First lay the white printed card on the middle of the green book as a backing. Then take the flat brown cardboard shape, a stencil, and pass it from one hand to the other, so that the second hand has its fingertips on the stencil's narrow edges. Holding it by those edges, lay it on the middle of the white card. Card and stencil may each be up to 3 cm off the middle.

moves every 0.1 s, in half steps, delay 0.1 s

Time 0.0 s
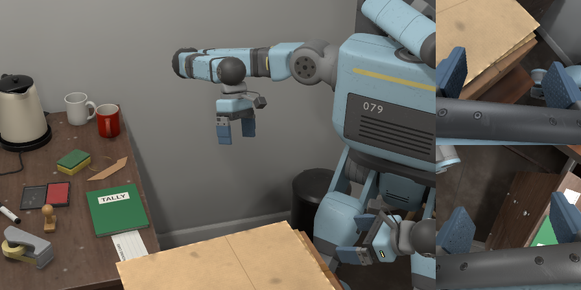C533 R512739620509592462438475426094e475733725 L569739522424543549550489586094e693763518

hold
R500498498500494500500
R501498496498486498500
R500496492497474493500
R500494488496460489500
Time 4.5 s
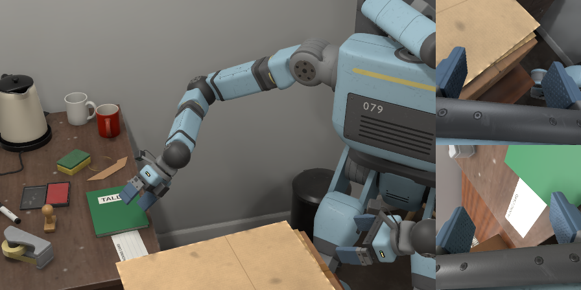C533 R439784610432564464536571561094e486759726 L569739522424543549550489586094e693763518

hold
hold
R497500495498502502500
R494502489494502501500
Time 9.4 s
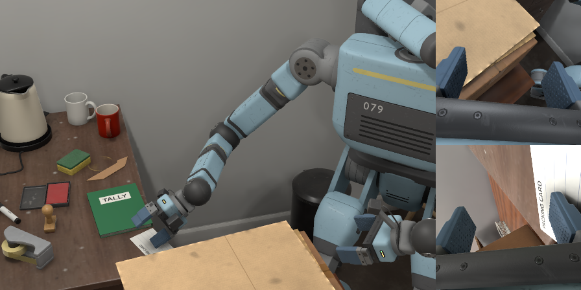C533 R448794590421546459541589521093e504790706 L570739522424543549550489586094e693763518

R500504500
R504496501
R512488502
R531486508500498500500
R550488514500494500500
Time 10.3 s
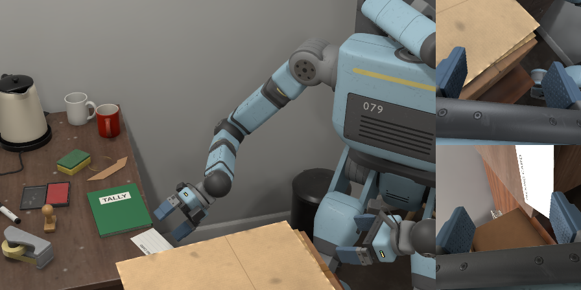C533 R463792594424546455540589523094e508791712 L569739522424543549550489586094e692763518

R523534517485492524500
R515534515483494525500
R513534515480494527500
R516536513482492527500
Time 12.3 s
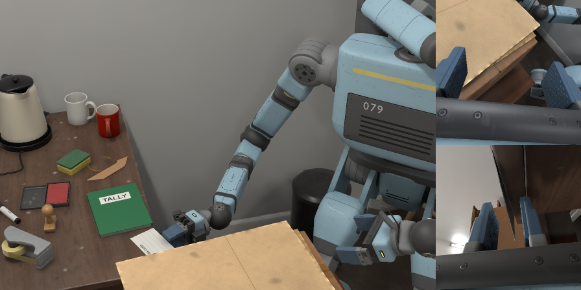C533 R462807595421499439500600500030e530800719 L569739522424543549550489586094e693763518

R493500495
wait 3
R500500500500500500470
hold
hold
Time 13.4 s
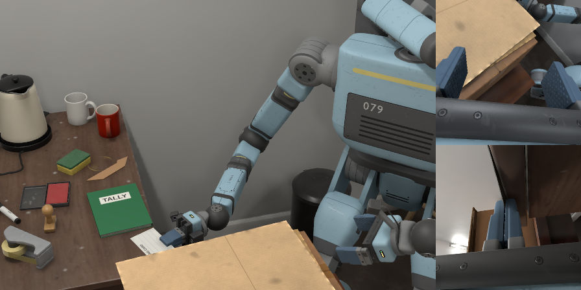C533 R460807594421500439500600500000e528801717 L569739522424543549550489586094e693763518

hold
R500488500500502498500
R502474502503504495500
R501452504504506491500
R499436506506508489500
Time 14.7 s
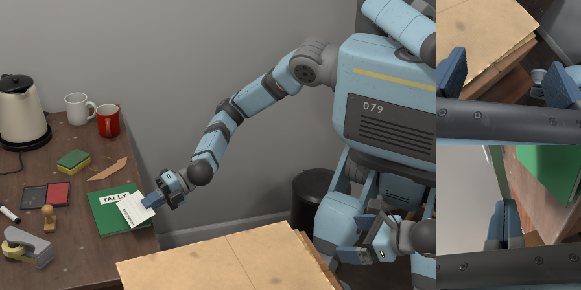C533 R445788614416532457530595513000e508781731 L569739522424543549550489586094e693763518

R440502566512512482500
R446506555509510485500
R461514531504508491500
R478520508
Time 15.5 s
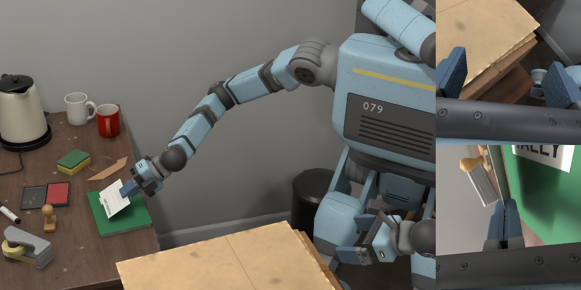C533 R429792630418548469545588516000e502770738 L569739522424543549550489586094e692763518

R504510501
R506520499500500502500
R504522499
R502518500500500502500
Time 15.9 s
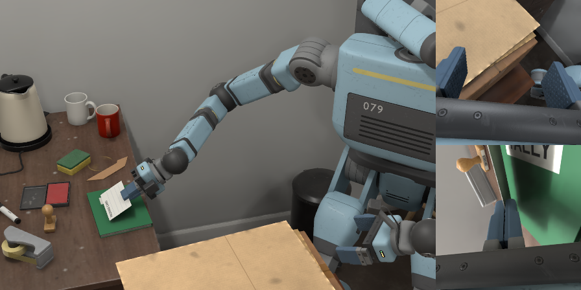C533 R430795630418547469544588516000e503771737 L569739522424543549550489586094e693763518

hold
hold
R500500498
hold
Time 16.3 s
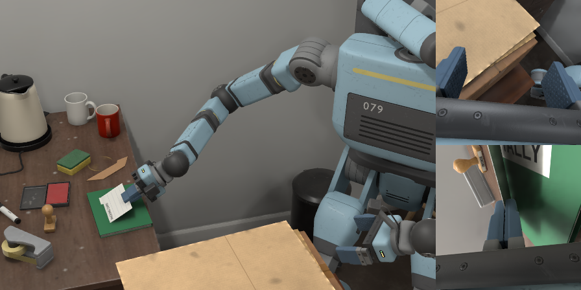C533 R430796630417547469544588516000e505773737 L569739522424543549550489586094e693763518

R500500500500500500540
R500500500500500500540
R500500500500500500540
R500500500500500500530
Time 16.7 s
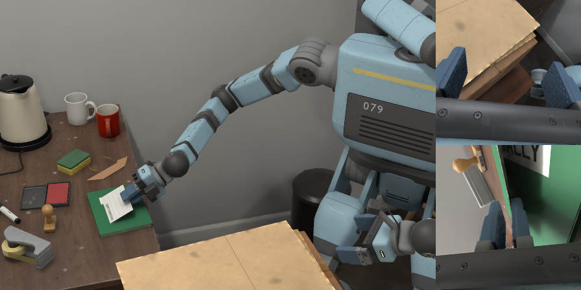C533 R430797630417547469544588516022e505773737 L569739522424543549550489586094e693763518

hold
hold
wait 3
R500500500501500496500
R500500500504500491500
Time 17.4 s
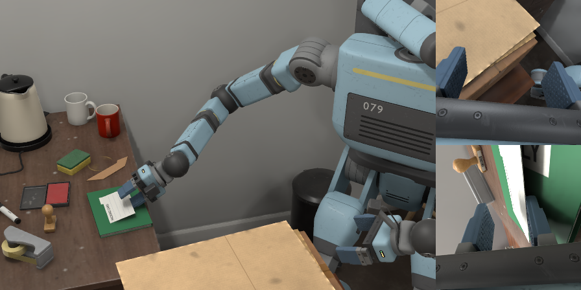C533 R430797630417547469544588516042e505773737 L569739522424543549550489586094e693763518

R502502500507500483500
R504504501509500475500
R505502503509500477500
R509502504505500485500
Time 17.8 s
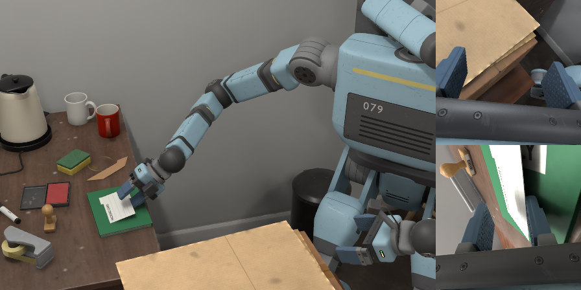C533 R430797630425560472556580521042e500768737 L569739522424543549550489586094e693763518

R519504508
R525502509500500498500
R519508508
R509512504
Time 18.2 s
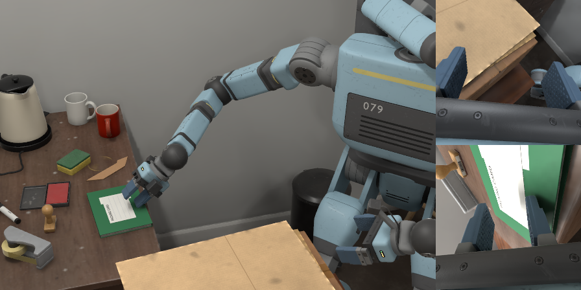C533 R435798631428564473560577522042e499765739 L570739522424543549550489586094e693763518

R514510503
R525508507
R531508510
R529508508
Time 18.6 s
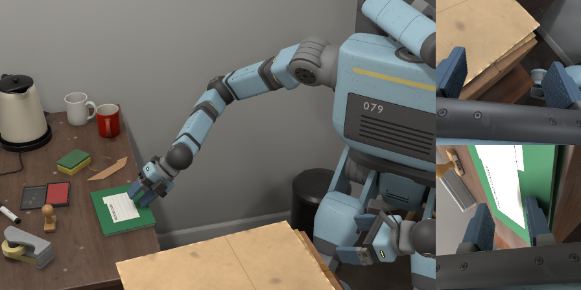C533 R438798633428563473560577522040e501766740 L570739522424543549550489586094e693763518

R517508505
hold
hold
R502498500
R502484502
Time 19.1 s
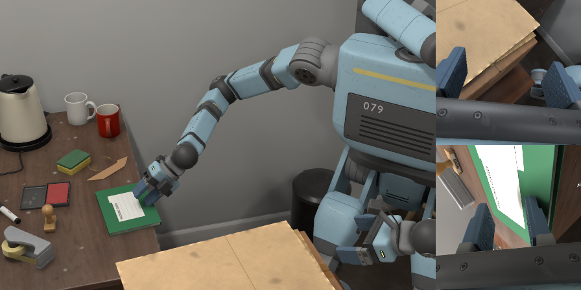C533 R441798633428563473559577522040e503767742 L570739522424543549550489586094e693763518

R497464505
R487450514500502502500
R471456533499506504500
R453472554499510506500
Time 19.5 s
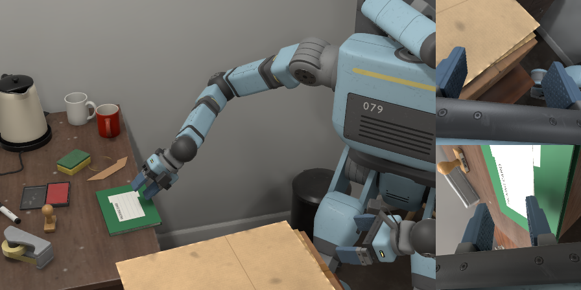C533 R440791635427563473560577522042e502763743 L569739522424543549550489586094e693763518

R441480570498514508500
R436484575498514510500
R436484577500514512500
R436484577500514512500
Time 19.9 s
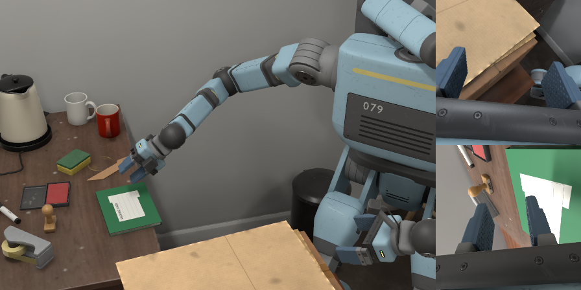C533 R428786649422559479557581515042e507762749 L569739522424543549550489586094e693763518

R436484577498514510500e517498516
R436484577498516510500e514496513
R436486575498516510500
R439488571498514510500
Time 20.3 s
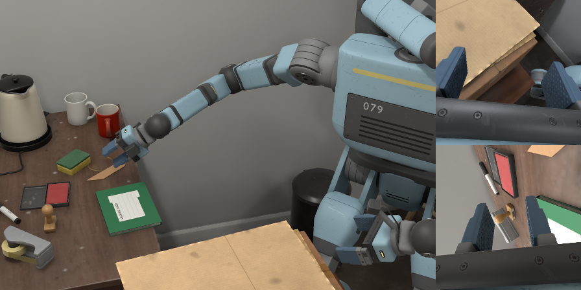C533 R414782666416553487552585508042e511761753 L569739522424543549550489586094e693763518

R449500561498510508500
R462514546499508506500
R481522525499506504500
R495524507
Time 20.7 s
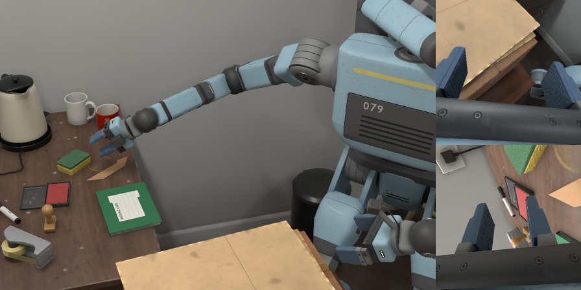C533 R402783679412548494547588503042e513763753 L569739522424543549550489586094e693763518

R500516500
hold
hold
hold
R500500500500500500540
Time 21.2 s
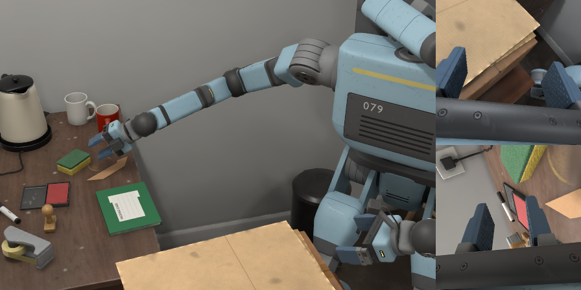C533 R401786680412547495547588503042e514765752 L569739522424543549550489586094e693763518

R500500500500500500540
R500500500500500500540
R500500500500500500540
R500500500500500500525
hold
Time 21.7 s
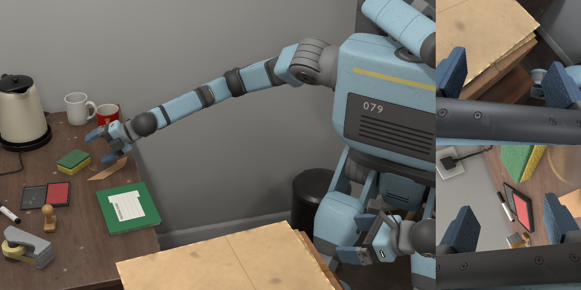C533 R401786680412547495547588503087e514765752 L569739522424543549550489586094e693763518

hold
hold
R502506498
R503516496
R501526496
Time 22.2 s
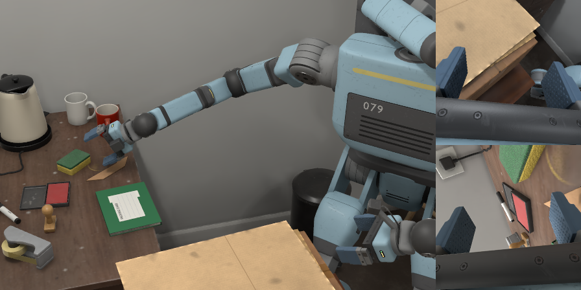C533 R402787680412547495547588503094e514765752 L569739522424543549550489586094e693763518

R501532496
R503532496
R502524498
R506514501
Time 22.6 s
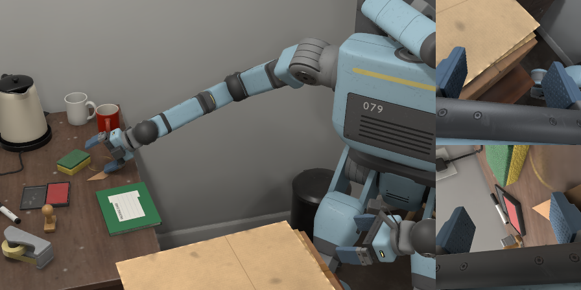C533 R402793679412547495547588503094e515768751 L569739522424543549550489586094e693763518

R511508504
R525506507
R538506512
R544508513
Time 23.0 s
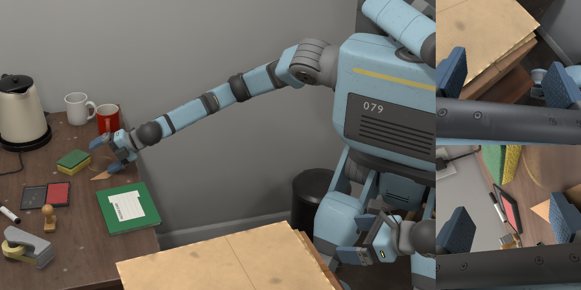C533 R406794680411546494546589503093e518769752 L570739522424543549550489586094e693763518

R546508513
R542508513
R531508510
R519508508
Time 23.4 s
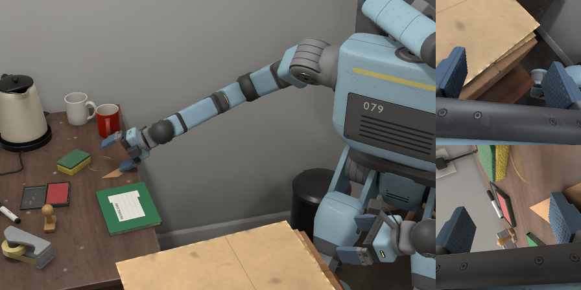C533 R415794682411546494546589503092e526771755 L570739522424543549550489586094e693763518

hold
hold
R502506502
hold
R504500503
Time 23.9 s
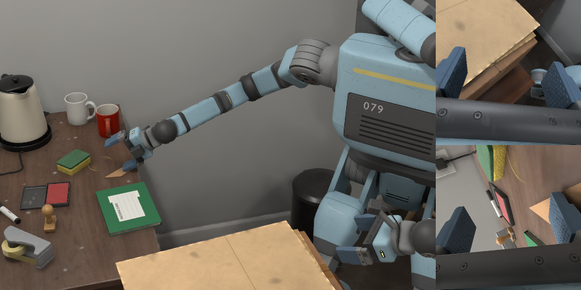C533 R416794683411546494546589502093e528771756 L570739522424543549550489586094e693763518

R507490504e498486510
R523486509
R546488513
R566494517500502500500
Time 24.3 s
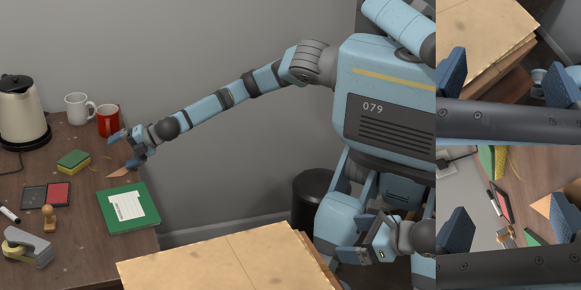C533 R420792684412547495547588503094e529769758 L569739522424543549550489586094e693763518

R577496522500504500500
R575504525501504504500
R562514529500504512500
R541524531500504522500
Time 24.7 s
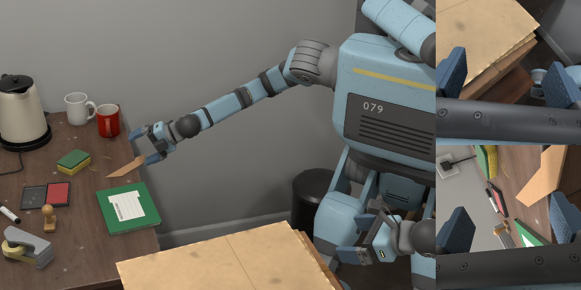C533 R436792689411545497545590502094e544771763 L570739522424543549550489586094e693763518

R520532533500504531500
R512538531499502535500
R510538531499502535500
R510536531500504533500
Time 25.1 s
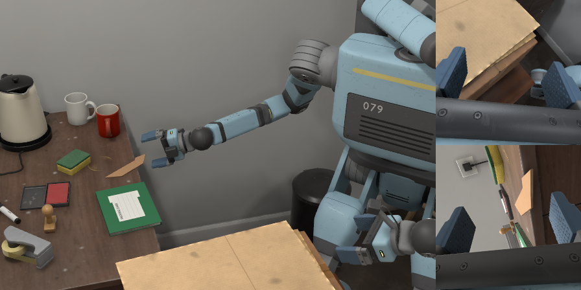C533 R441799696403523499523597500094e566783755 L569739522424543549550489586094e693763518

R511534529500504533500
R510528522501502527500
R507520514501500516500e542548400
R505512507e520526441
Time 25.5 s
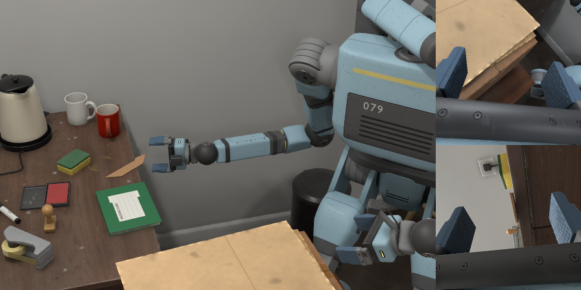C533 R443806702400502501502600500094e585801729 L569739522424543549550489586094e693763518

R501506504502502502500e507512473
hold
R500498500
hold
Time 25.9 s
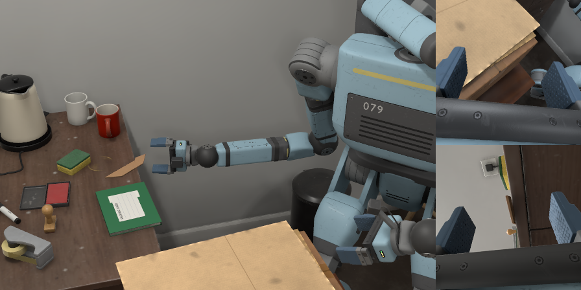C533 R443807702400500501500600500094e588805722 L569739522424543549550489586094e693763518

R500500500
R498500500500500500460
R490500500500500500460
R478500500500500500460
R466500497500500500465
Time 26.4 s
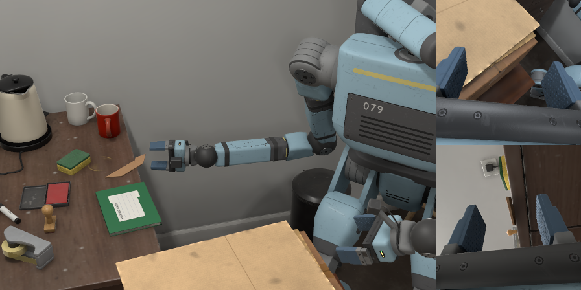C533 R442807702400500501500600500065e587805722 L569739522424543549550489586094e692763518

R460500498
R465498499
R473498501
R480500500
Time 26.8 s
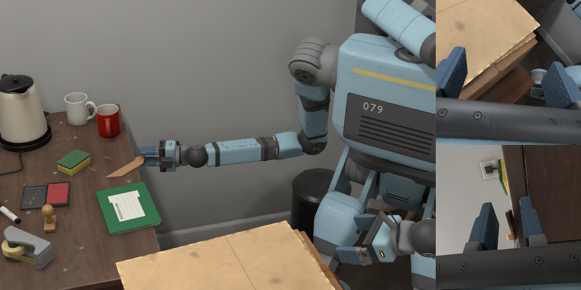C533 R434807702400500501500600500030e579805724 L569739522424543549550489586094e692763518

R484500501
R490500500
hold
R500500500
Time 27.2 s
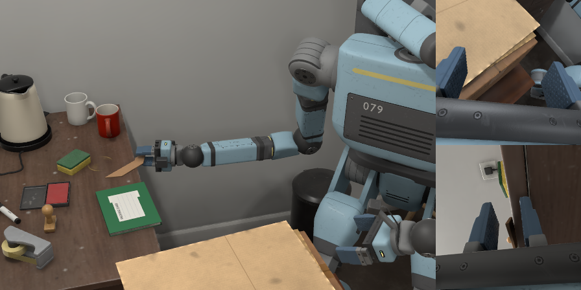C533 R431806702400500501500600500030e575805724 L569739522424543549550489586094e693763518

hold
R500500500500500500470
hold
hold
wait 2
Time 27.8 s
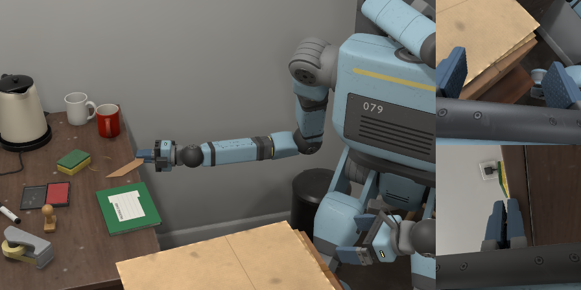C533 R431806702400500501500600500003e575805724 L569739522424543549550489586094e693763518

hold
R502488500
R502474500
R507456497500498500500
R513444488500492500500 L500500502
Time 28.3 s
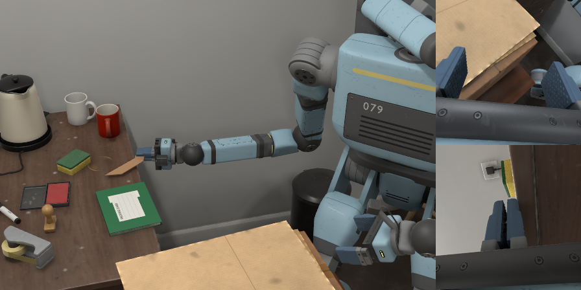C533 R431804702400500501500600500003e574804728 L569739522424543549550489586094e692763518

R525448464500480500500 L494500511498500498500
R541460439500468500500 L485502524495500495500
R550470422500460500500 L473504544492500490500
R556476413500454500500 L463506564491498486500
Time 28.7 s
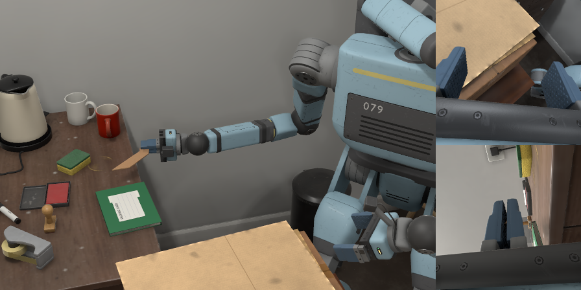C533 R437793694401500487500600500003e574795742 L568739524425546548550490586094e691762517

R559482408500450500500 L456506579487498481500
R561482408500450500500 L451506584486500479500
R561480408500450500500 L448506586485500481500
R563480409500450500500 L450506586485498481500
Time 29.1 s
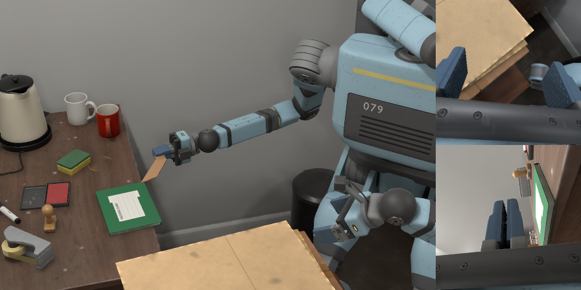C533 R450788675411500454500600500003e574786752 L558741541432559543548491587094e680757515

R565480409500450500500 L450506586485498481500
R565482409498452500500 L450506586485498481500
R563482409500450500500 L450506586486500479500
R563480411500450500500 L450504586484500478500
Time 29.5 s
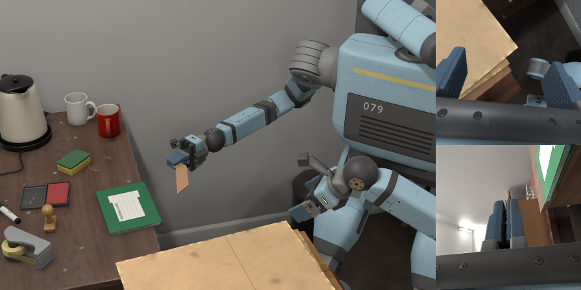C533 R464784655434500425500600500003e567779759 L547742560441573535545494589094e661749515

R564480413500450500500e429478510 L450504586485498481500
R566480413500450500500e422482501 L450504586485498481500e402464540
R566480413500452500500e409482496 L451506584485498481500
R566482415500452500500 L451510584485500481500
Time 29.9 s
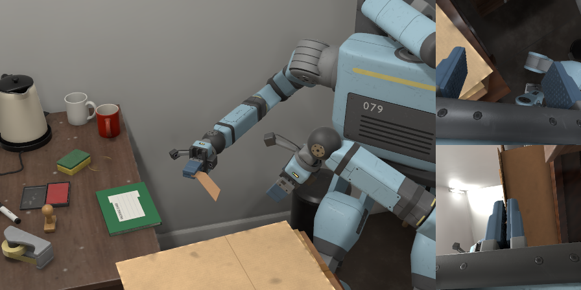C533 R479779636466500406500600500003e551774762 L536743579454585526544497590094e639740522

R566480415500450500500 L453518584487500483500
R565478417500450502500 L453528580490500488500
R562482423500454502500 L460540569495500493500
R554484431500460500500 L466546556
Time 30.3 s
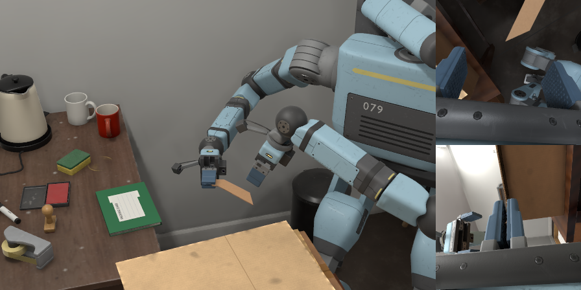C533 R494775617501499400500600499003e528771757 L525748597465592517543500590094e620733534

R538488451502470500500 L478538538
R522492470502482502500 L487526524500500500500
R509496485500492500500
R501498496 L500502502
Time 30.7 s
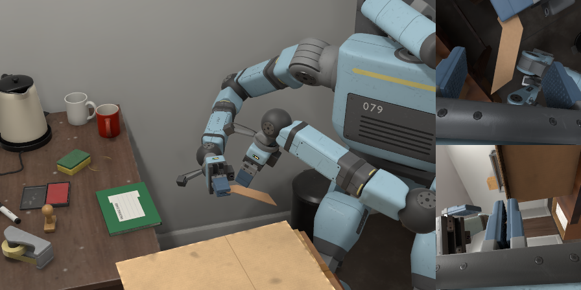C533 R503773606524500403500600500003e513769749 L519756607467593516543500590094e613735541

L500500500
hold
L500502500500500500468
L500510500
L500524500
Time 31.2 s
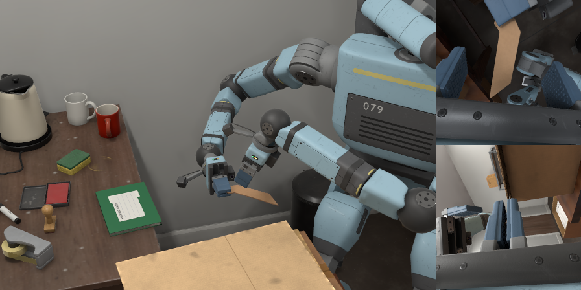C533 R503772606525500403500600500003e513769748 L519756607466593516543500590094e613735541

L500540498
L500552498
L500548498
L500536500
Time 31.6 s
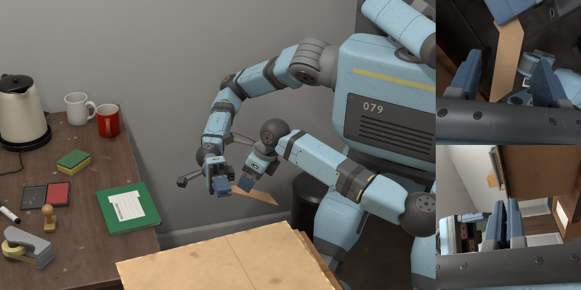C533 R503772606525500403500600500003e513769748 L519764607467593516543500590062e614739542

L502526500
L500520500
L500510500
hold
